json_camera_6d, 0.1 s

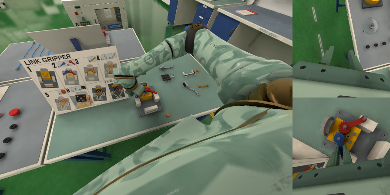R -46 -26 573, 20 28 94, 83 46 -31, 12. L -623 329 139, -45 45 77, 11 -83 54, 44. Base. Camera 529, 0 -55 -83
{"right": {"position": [-0.046, -0.026, 0.573], "rotation": [0.516, -0.845, 0.141, 0.834, 0.457, -0.310], "gripper": 0.012}, "left": {"position": [-0.623, 0.329, 0.139], "rotation": [-0.884, -0.331, -0.330, 0.108, -0.832, 0.545], "gripper": 0.044}, "base": [0.000, 0.000, 0.000]}

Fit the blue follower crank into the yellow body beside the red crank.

{"right": {"position": [-0.045, -0.024, 0.576], "rotation": [0.515, -0.846, 0.141, 0.834, 0.457, -0.309], "gripper": 0.000}, "left": {"position": [-0.623, 0.329, 0.139], "rotation": [-0.884, -0.331, -0.330, 0.108, -0.832, 0.545], "gripper": 0.044}, "base": [0.000, 0.000, 0.000]}
